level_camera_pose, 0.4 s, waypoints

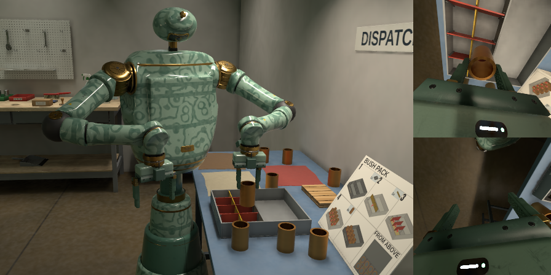R -158 479 1087, 0 100 0, 84 0 54, 110. L 156 488 1245, 0 100 0, 100 0 9, 56. Base. Camera 634, 0 24 97, 100 -1 0
R461620522500600500584500554110 L539622561500600500600500509056 B500500500

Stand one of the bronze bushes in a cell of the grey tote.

R460620522500600500584500554110 L539623561500600501600500509046 B500500499
